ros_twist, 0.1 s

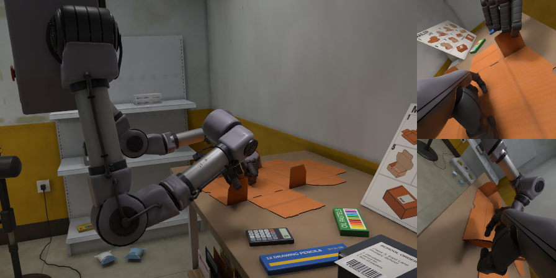R 410 -130 54, 32 -11 -94, 32 95 0, 13, tips 16 27 109, 23 65 110, 5 44 74, -11 40 66, -27 37 59. L 528 7 3, 1 -2 -100, -28 96 -2, 32, tips 16 -14 110, 24 -79 112, 5 -44 75, -11 -40 66, -27 -37 60. Base. Camera -65 -916 387, 44 87 -21, 89 -46 -5

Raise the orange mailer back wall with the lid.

right_twist: {linear: {x: 0.000, y: 0.000, z: 0.000}, angular: {x: 0.00, y: 0.00, z: 0.00}}
right_gripper: {position: 0.010}
right_thumb: {thumb_x: 0.000, thumb_y: 0.000, thumb_z: 0.000}
right_index: {index_x: -0.002, index_y: -0.016, index_z: 0.000}
right_middle: {middle_x: 0.000, middle_y: 0.000, middle_z: 0.000}
right_ring: {ring_x: 0.000, ring_y: 0.000, ring_z: 0.000}
right_little: {little_x: 0.000, little_y: 0.000, little_z: 0.000}
left_twist: {linear: {x: 0.000, y: 0.000, z: 0.000}, angular: {x: 0.00, y: 0.00, z: 0.00}}
left_gripper: {position: 0.042}
left_thumb: {thumb_x: 0.000, thumb_y: 0.000, thumb_z: 0.000}
left_index: {index_x: 0.000, index_y: 0.000, index_z: 0.000}
left_middle: {middle_x: 0.000, middle_y: 0.000, middle_z: 0.000}
left_ring: {ring_x: 0.000, ring_y: 0.000, ring_z: 0.000}
left_little: {little_x: 0.000, little_y: 0.000, little_z: 0.000}
cmd_vel: {linear: {x: 0.000, y: 0.000}, angular: {z: 0.00}}
